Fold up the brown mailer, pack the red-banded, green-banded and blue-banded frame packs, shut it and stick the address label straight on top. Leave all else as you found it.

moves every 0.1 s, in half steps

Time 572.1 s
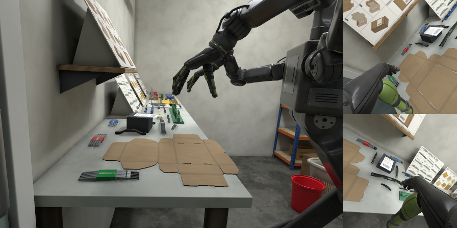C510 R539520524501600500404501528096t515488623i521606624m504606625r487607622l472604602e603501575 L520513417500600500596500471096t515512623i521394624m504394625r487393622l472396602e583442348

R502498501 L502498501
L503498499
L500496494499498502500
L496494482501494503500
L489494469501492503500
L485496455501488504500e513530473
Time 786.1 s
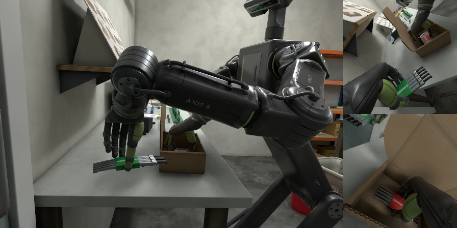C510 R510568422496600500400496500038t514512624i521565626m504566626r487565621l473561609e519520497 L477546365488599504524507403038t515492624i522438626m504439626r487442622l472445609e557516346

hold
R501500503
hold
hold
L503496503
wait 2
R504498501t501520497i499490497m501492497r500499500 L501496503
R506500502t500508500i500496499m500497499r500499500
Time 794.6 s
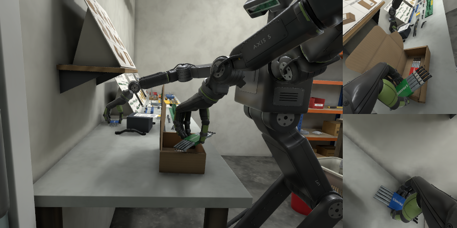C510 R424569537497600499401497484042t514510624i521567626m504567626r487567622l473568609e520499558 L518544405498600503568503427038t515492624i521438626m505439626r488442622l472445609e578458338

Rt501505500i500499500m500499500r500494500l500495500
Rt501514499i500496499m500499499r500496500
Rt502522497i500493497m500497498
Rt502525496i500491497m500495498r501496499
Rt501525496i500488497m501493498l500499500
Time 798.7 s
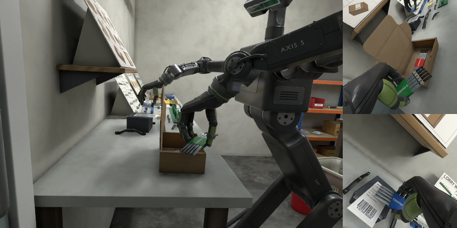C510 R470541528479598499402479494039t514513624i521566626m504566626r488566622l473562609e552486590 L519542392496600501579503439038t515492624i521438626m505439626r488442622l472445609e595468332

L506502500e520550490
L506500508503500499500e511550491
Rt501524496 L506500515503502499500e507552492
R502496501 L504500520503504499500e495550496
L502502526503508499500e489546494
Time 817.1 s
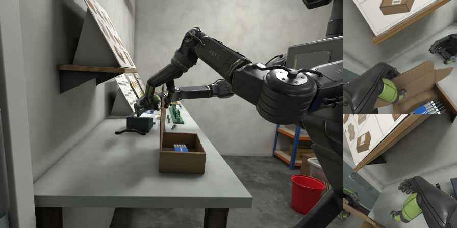C510 R478537466501531405400500499062t515508624i521586625m504585625r488586622l473588609e574517537 L493524423503598521600497500018t515471624i521436625m504438625r488437621l472436609e556507353

R506498462 Lt500496500i500504500m500505500r500504500l500505500
R506496475 L507498498499500504500t500496500i500504500m500505500r500504500l500505500
R503496491 L507498498499500504500t500496500i500504500m500505500r500504500l500505500
Lt500496500i500504500m500505500r500504500l500505500
Lt500496500i500504500m500505500r500505500l500504500
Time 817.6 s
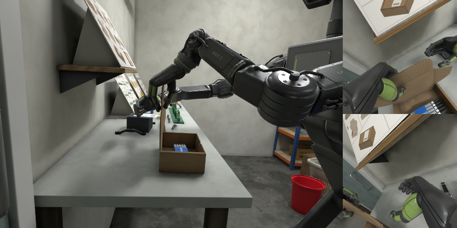C510 R479537461501531405400500499062t515508624i521586625m504585625r488586622l473588609e573517536 L494524423500598520600500500005t515465624i521442625m504446625r488443621l472444609e556508352

Lt500496500i500504500r500505500
Lt500501500i500504500m500501499r500505500
Lt500501500i500504500m500500499
Lt500497499i500501500m500502499r500505500l500504500
Lt502482494i500506497m501506498r500502499
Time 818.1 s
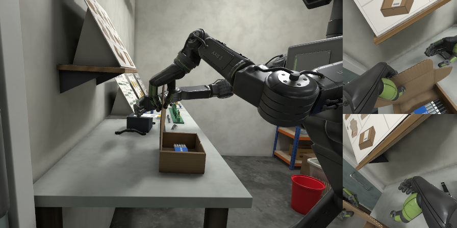C510 R479537461501531405400500499062t515508624i521586625m504585625r488586622l473588609e573517536 L494524423500598520600500500002t515465625i521447625m504448625r487449622l472448609e556508352

Lt504468486i499513493m501509496r501504498
Lt505460479i499517491m501511494r501507497l502503499
L504498499t505462479m501512494r501506497
Lm501512493r501506497
Li500518491r501506497l500501500
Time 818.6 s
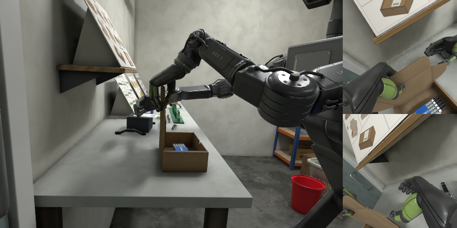C510 R479537461501531405400500499062t515508624i521586625m504585625r488586622l473588609e573517536 L494525423500598520600500500000t516461624i519449624m507449625r488451621l473451609e556508352

Lm498512493r501505498
Lm498513493
L503500499
L503504499
L503510497m502511494
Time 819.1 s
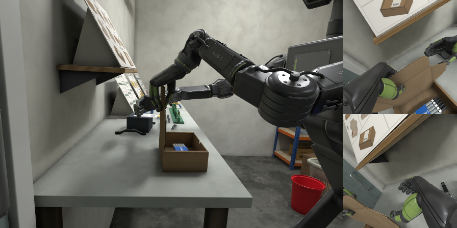C510 R479537461501531405400500499062t515508624i521586625m504585625r488586622l473588609e573517536 L494525423500598521600500500000t515461624i520449624m502450625r488451621l472452609e557508352

L503512497
L501514496
hold
hold
hold
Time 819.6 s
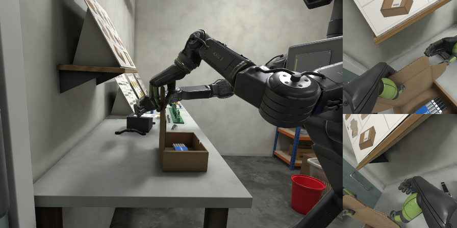C510 R479537461501531405400500499062t515508624i521586625m504585625r488586622l473588609e573517536 L494525423499598521600501500000t515460624i520449624m502450625r488451621l472452609e557509352

R509498492500490500500t500506500i500494500m500495500r500495500l500494500
R518498489500482500500 Lt504464480m503512493l499500500
R535498490500486500500i500494500m500495500r500495500l500495500
R549498491t500504500i500495500m499495500r500495500l500495500
R556498483t500504500i500495500m499495500r500495500l500495500 Li499517491l501500500
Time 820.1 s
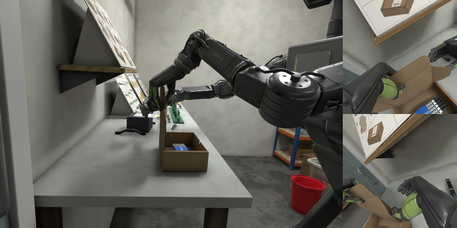C510 R487537459509531405400500491043t515519624i521577625m504578625r488579622l473579609e575518537 L494525423499598521600501500000t517461624i521449624m508450625r488451621l471452609e557509352

R554498471t500503500i500495500m500495500r500495500l500495500
R545498458t500502500i500496500m500496500r500495500l500495500
R532500449t500500501i500496500m500496500r500495500l500495500e495488503 L503512499
R518498447t501500501i500496500m500496500r500495500l500495500e484490492
R504498451t501501501i500496500m500496500r500495500l500495500e478496484
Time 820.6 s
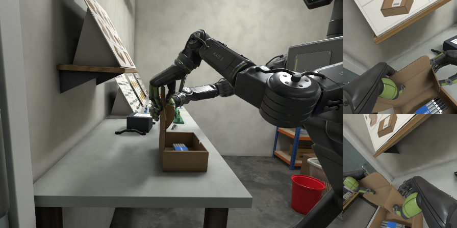C510 R496536448509531405400500490031t514524624i521570625m504571625r488571622l473571609e577515540 L494525423499598521600501500000t517461624i521449624m508450625r488451621l473451609e557509352

R496498454t501503500i500496500m500496500r500495500l500495500 Lm497513493
R491498463t501498500i500496500m500496500r500495500l500495500
R491498476i500496500m500496500r500495500l500495500
R492498485i500496500m500496500r500495500l500495500
R495498490i500496500m500496500r500495500l500495500
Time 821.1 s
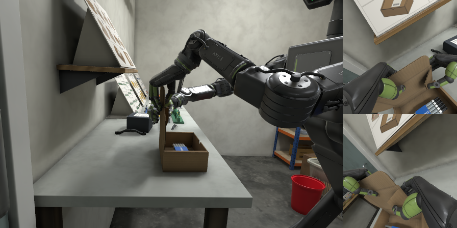C510 R493537441510531405400500490027t515522624i521564625m504565625r488563622l472563609e572515536 L494525423499598521600501500000t516461624i521449624m505450625r488451621l472451609e557509352

R494498492i500496500m500496500r500495500l500495500
R494498492i500496500m500496500r500495500l500495500 Ll501501499
R496498492i500496500m500496500r500495500l500495500
R497498495i500496500m500495500r500494500l500495500
Ri500496500m500495500r500494500l500495500
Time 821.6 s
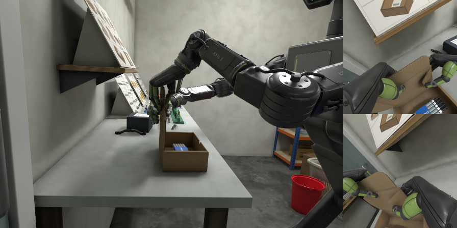C510 R492537440510531405400500490021t515521624i521558625m504558625r488554622l472555609e571515535 L494525423499598521600501500000t516461624i521449624m505450625r488451621l473452609e557509352

Ri500496500m500495500
Ri500495500m500495500
Ri500495500m500495500
Rt500505500i500499500m501500500r500498500l500499500
Rt502519496i500494497m500498498
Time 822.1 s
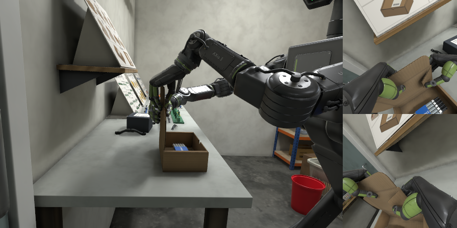C510 R492537440509531405400500490014t515523624i521553625m504553625r487551622l472552609e571515535 L494525423499598521600501500000t516461624i521449624m505450625r488451621l473452609e557509352

Rt503533489i499487493m500494496
Rt505539483i499482490m500491495r501493496
Rt503530486i499482490m501491495r502491496
Rt504532486i499479490m501489495r502491496l500497500
Rr501492496
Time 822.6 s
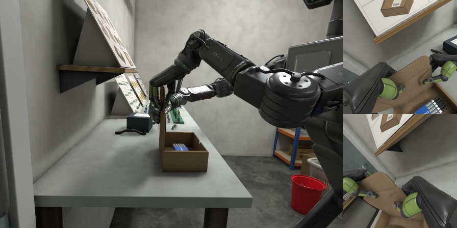C510 R492537440509531405400500490002t515532623i520550624m502550624r488549622l472550609e571516535 L494525423499598521600501500000t516461624i521449624m505450625r488451621l473452609e557509352

R502498501r501492496
Rt504533485m503490495l501499500
Rr502492496l501498499
Lt502464480m500513492r501504498l502501500
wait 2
R502502501m503489494 Lm499514491
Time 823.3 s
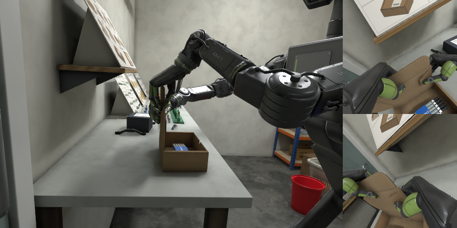C510 R492537440509531405400500490002t515532623i521550624m502549624r487549622l472549609e571516534 L494525423499598521600501500000t516461624i521449624m506450625r488451621l474452609e557509352

R502508501
R502512501
R502516501t502534485m498491495l500499500
R502518501 L503514499
R502520501
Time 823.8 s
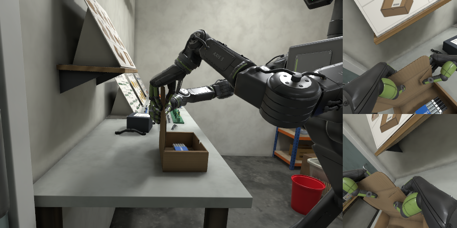C510 R492537440509530405401499490002t517532623i521549624m504549624r488548622l473548609e572518534 L494525423499598521600501500000t516461624i521449624m505450625r488451621l474452609e557509352

R502522501m501490494
R502524501
Rt503535483i498482491m503492496r501495498l500499499
hold
hold
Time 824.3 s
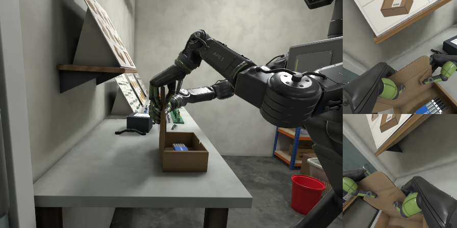C510 R492537440509530405401499490002t518532623i521550625m505549625r488549622l473548609e572518534 L494525423499598521600501500000t516460624i521449624m505450625r488451621l474452609e557509352

hold
hold
R503522499 L503504497t500481492i499509496m500508496r500502499l500501500
L503494497500500500500t499500500i500501500m500501500r500501500l500501500
L501494496t500502500i500498500m500498500r500498500l499498500
Lt500504500i500496500m500496500r500496500l500497500
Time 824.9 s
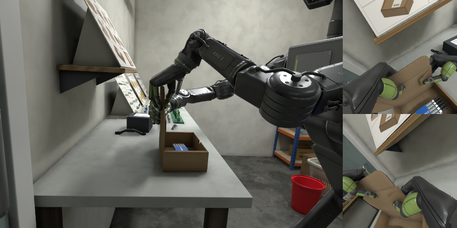C510 R492538440509530405401499490002t519532623i521550625m506549625r488548622l473548608e572518534 L494524423499598521600501500000t516462624i521446625m506448626r488449622l473451609e557509352

Lt500510500i500489500m500490500r500483501l501486500
Lt500521500i500477500m500479499r500471500l502468499
Lt499526500i500473500m499471499r500472499l500468500
R507522498 L503498491i500480500m499479500r500483499l499479500
L507496454504496499500i500491500m499489500r500492499l499492499
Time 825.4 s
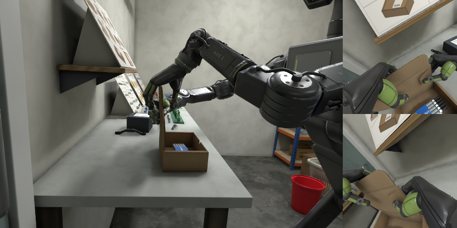C510 R491538440509530405400499490002t519533623i521550625m506550625r488548622l473548608e572518534 L494524422499598521600501500056t515489624i521417625m505418625r488417622l473415610e557509351

R507522498 L510494413507494498500m499497500r500497500l500497499
L512494392508492501500
L515496391510492501500l500499500
L511496396513492500500e549508421
R507524498 L506498405515494499500
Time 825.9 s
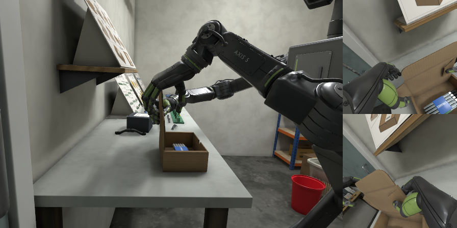C510 R491538440509530405400499491002t519533623i521550625m506550625r488548622l473548608e572518534 L497523396497596529600501507062t515492624i521415625m504415625r488414622l473412609e567512331

L503502415519494500500
L499508428525496502500
L491512438531498502500
L487516443535500503500
L486516447537500504500
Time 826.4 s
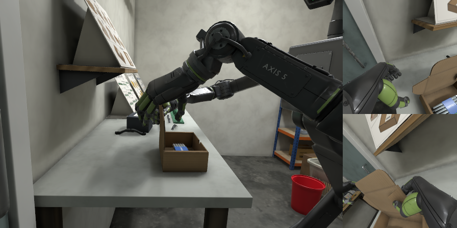C510 R491538440509530405400499491002t519533623i521550625m506550625r488548622l473548608e572518534 L495525378495585552600500510062t515492624i521415625m504415625r488414622l473412609e581518318

L487516449539500504500
L485518457539498504500
L483520469536498506500
L481524487536500506500
L479526506537500504500
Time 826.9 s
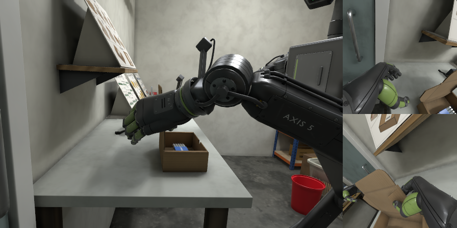C510 R491538440509530405400499491002t519533623i521550625m506550625r488548622l473548608e572518534 L490529369492562578600500510062t515492624i521415625m504415625r488414622l473412609e589526317

L476528522537500504500
L475528532537500504500
L476526541533500502500
L480522546527498502500
L488514555516498503500
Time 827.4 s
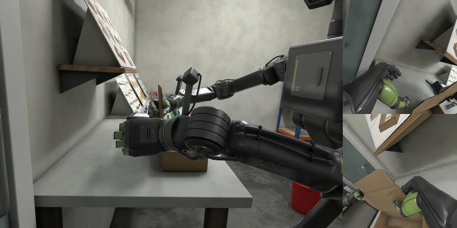C510 R491538440509530405400499491002t520533623i521550625m506550625r488548622l473548608e572518534 L484535378491534594599500510062t515492624i521415625m504415625r488414622l473412609e587537328

L496504558508500503500
L500498538
L502498513
hold
hold
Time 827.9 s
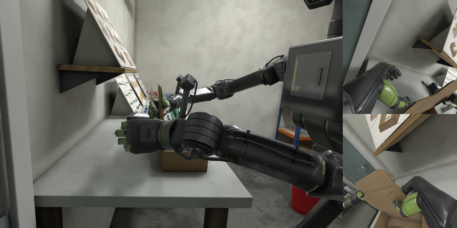C510 R491538440509530405400499491002t520533623i521551625m506550625r488548622l473548608e572518534 L483536386490531595599501510062t515492624i521415625m504415625r488414622l473412609e586539332

hold
hold
L499500502
hold
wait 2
L518500504501500492500t500494500i500506500m500505500r500505500l500505500
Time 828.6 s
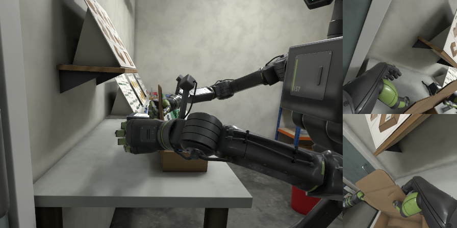C510 R491538440509530405400499491002t520533623i521551625m506550625r488548622l473548608e572518534 L484536386491531595599500510062t515492624i521415625m504415625r488414622l473413609e586539332

L535502508500500487500
L547502509501500492500t500495500i500505500m500505500r500505500l500505500e533500471
L552498515501500496500t500496500i500505500m500505500r500505500l499505500
L550496527t500497500i500505500m500505500r500505500l499505500
L544496538t500498500i500505500m500505500r500505500l500505500
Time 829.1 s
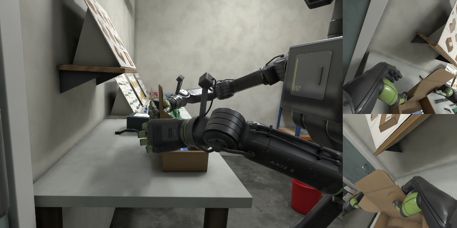C510 R491538440509530405400499491002t520533623i521550625m506550625r488548622l473548608e572518534 L496536390492531595599494510040t515480624i521424625m504424625r488423622l472422609e594540326

L532496549t500498501i500504500m500505500r500505500l500505500
L520498555t500499501i500504500m500505500r500505500l500505500
L505500554t500498501i500504500m500505500r500505500l500505500
L494500549t500498500i500504500m500505500r500505500l500505500
L484498541t500497500i500504500m500505500r500505500l500505500
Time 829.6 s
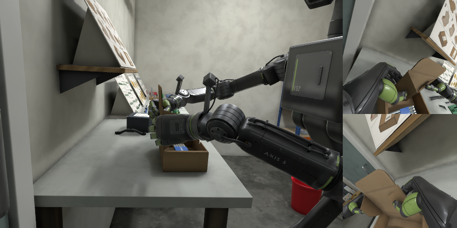C510 R491538440509530405400499491002t520533623i521551625m506550625r488548622l473548608e572518533 L499536403493531595599494510028t515475624i521431625m504432625r488431622l472430609e594542329

L482498534t500496500i500504500m500505500r500505500l500505500
L485498520506498494500t501502500i500504500m500505500r500505500l500505500
L491498510513496485500i500504500m500505500r500505500l500505500
L494496504518496483500i500504500m500505500r500505500l500505500
L496496505518496483500t501500500i500504500m500505500r500505500l500505500
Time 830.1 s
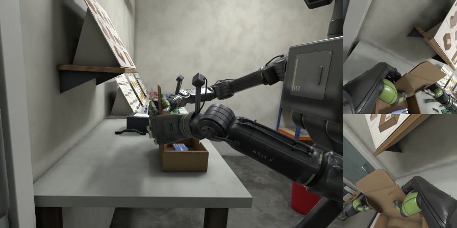C510 R491538440509530405400499491002t520533623i522551625m506550625r488548622l473548608e572518533 L496535407494521597598482510024t514478624i521437625m504440625r488439622l472438609e590543333

L496496505518498485500i500504500m500505500r500505500l500505500
L496496505515498488500i501504500m500505500r500501500l500502500
L501496504509498492500i501504500m500506500l501500500
L503496505i500504500m500500499
Li500505500m500500499
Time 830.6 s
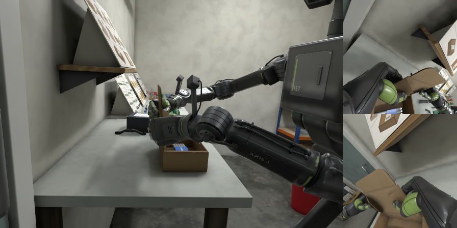C510 R491538440509530405400499491002t520533623i522551625m506550625r488548622l473548608e572518534 L495535408493514599596474510019t513478624i521443625m504443626r488440622l473439610e590544335

Li500505500
Li500505500
Lt502489499i499503499m500502499r500502499
Lt504474493i499510495m500506497r500504499l500502499
Lt505462485i499517491m500510495r501505498l500503499
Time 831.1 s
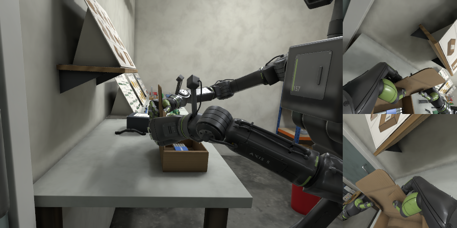C510 R491538440509530405400499490002t520533623i522551625m506550625r488548622l473548608e572518534 L495535408493514599596474510004t515466622i520449624m504445624r487442621l473440609e590544335

Lt504466484i499519489m501512494r501507497l500504499
Lt504470486i500520490m501513495
Li502521490r500505498
R509518499502500501500 L504500499499500504500i500520490l501503499
R508514501502500507500 L508500501500500506500l501503499
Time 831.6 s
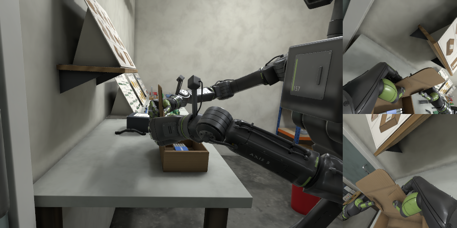C510 R491538440508530405400497491002t520533623i522551625m506550625r488548622l473548608e572519534 L495535408493514599597477510002t514465623i521450624m504447625r488444621l473442609e590545335

R508510501501500509500 L510502501499500508500
R508506501499500508500 L508504501497500508500
hold
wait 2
L504506499
L504508499
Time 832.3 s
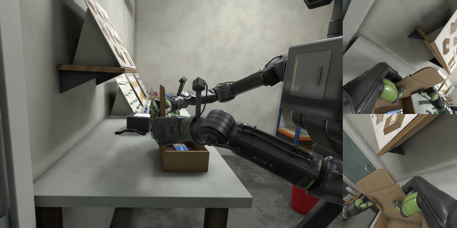C510 R492537440507529405401492490002t519533623i521551625m506550625r488548622l473548608e574522533 L496535408492514599598481510002t515466623i520450624m504447625r488444620l473442608e592546335

L504512501t502470486m501511494
L502514501
hold
L502514501
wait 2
R501504498t500518493i499489495m499495497r500498499
R501502498500500500500t500499500i500499500m500499500r500499500 L504516499
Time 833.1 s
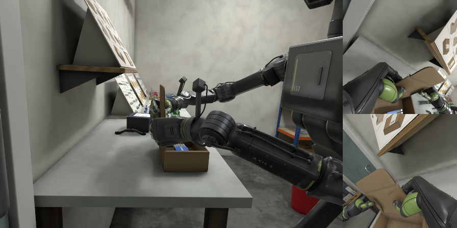C510 R492537440507529405401492491002t519533623i522551625m505550625r488548622l473548608e574522533 L496535408492513599598481510002t515466623i520450624m506447625r488444620l474443608e592546335

Rt500498500i500502500m501502500r500502500l500502500
Rt500497500i500504500m501504500r500505500l499504500 Lt500470485m499512493
Rt498491500i501515500m501512500r500515500l499513501
Rt496485501i499520499m499514500r500518501l499521501
Rt495485501i499515500m499514500r501512500
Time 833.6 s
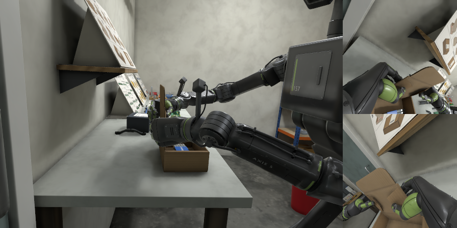C510 R492538440507529405401492490026t518522623i522565625m506561625r488562622l472561609e574522533 L496535408492513599598481510001t516466623i521450624m508448624r488444620l474443608e592546335

R500496506t495489500i499506500m498510500r500509499
R498490537505500497500r500506499l501506500
R496486570510500495500t497499500
R493482586512498496500t499503500
R493480586513498494500t501508501
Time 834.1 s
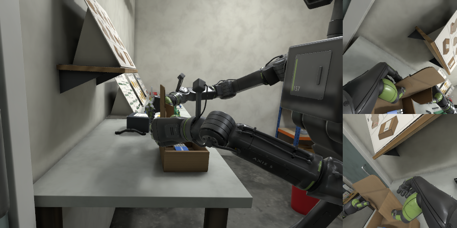C510 R491536453508534406401495490044t513512624i521572625m504571625r488572621l473573609e577517539 L496535408492513599598481510001t516466623i521450624m508448624r488444620l474443608e592546335

R493474580515498494500t502510501e510456528
R491462566516498495500e503448524 Lt499470486m497513493
R484438537523498499500t501504500
R478414510531500502500 Lm499512493
R473396491537500504500 Li499518491m504509495
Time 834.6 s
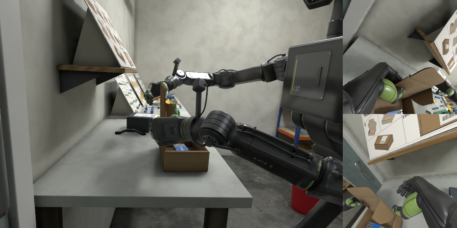C510 R487523467510551415401500488034t515522625i521571625m504571625r488572621l473574609e575502543 L496535408492513599598482510002t514466623i520451624m501448624r487445620l473443608e592546335

R472392482539500504500
R476400471536500506500
R480416460534500505500e457426458 Lt499470486i499519490m500511493l500501500e501502503
R490446434528500503500
R499476409525500502500
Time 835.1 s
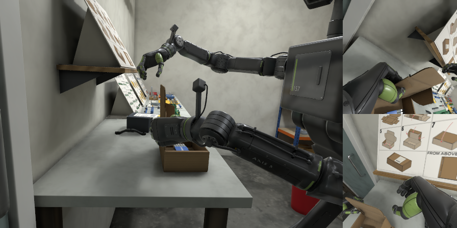C510 R481501459508576435401500488034t515522624i521572625m504571625r488572621l473574609e564483534 L496535408492513599598482510002t514466623i520451624m502448624r488445620l474443608e592546335

R504494394523500501500 Li499518490m503510495
R505498390520500502500
R507502389518500502500e462466424
R507502389518500502500e462464412 Lt498470486m500511494l499501500
R507504397518500502500e468470412
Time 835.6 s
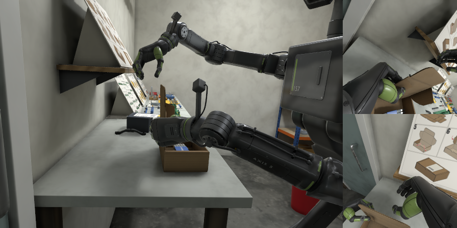C510 R482501430507587452401502488034t515522624i521571625m504571625r488572621l473574609e552474514 L496535408492513599598481510002t515466623i520451624m505448624r488445620l473443608e592546335

R507514410515500501500e476484420
R508534444508500501500e486500453
R511550480504500501500 Lr501503500l500502500
R516548501
R525540506 L502516501
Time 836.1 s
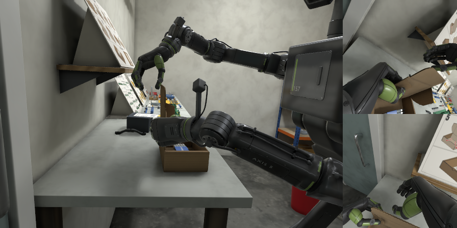C510 R484511417507591459401502488034t515522624i521571625m504571625r488572621l473574609e549474504 L496535408492513599598482510002t514466623i520451624m503448624r488445621l473443609e592546335

R538524506 Lt497470486r500504499l500503499
R549516506
R547520505501500492500
R536532506502500482500t499496500 Lt499467485i499514493m501509495
R522542503503500472500t499495500 Lt499465484i499512493m501508495
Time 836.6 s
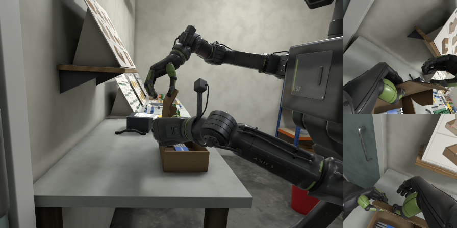C510 R495517418512590459401508488029t516527624i521571625m504571625r488572621l473574609e550476509 L497535408493513599598482510002t513470623i520455623m503450624r488446621l473443609e592546335

R510546501506500464500t498493501 L496514499i499510494l499503499
R503544499507500460500t497489502 Lt500463484i499507496m502506496
R498540499507498460500t496486502 L492516497t508461482i498510494m502506497l500502500
R498538499506498462500t495484502
R500538500504498461500t493483502 L492514499499498497500r500504498
